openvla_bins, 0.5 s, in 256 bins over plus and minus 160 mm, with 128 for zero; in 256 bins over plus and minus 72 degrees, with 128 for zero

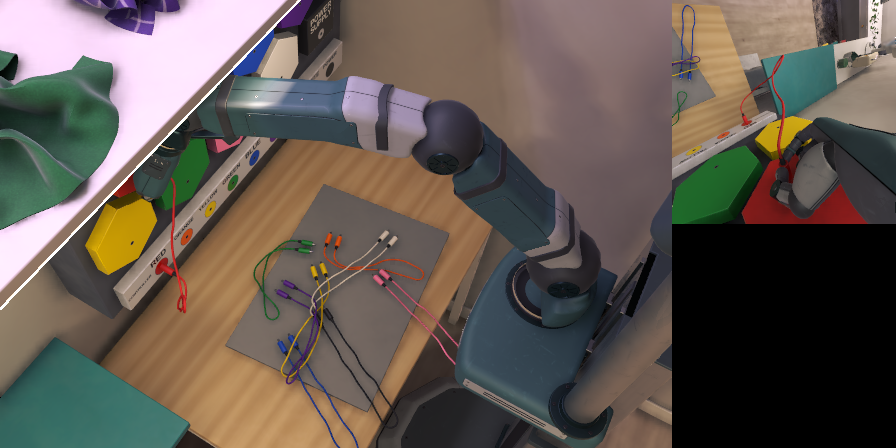R -299 -89 1153, -27 -15 95, -45 89 2, 1, tips 16 35 106, 19 57 108, 6 45 62. Base. Camera 1493, 1 -55 -83

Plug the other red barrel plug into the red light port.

123 125 131 127 127 130 0 128 128 128 128 128 128 128 128 128 128 128 128
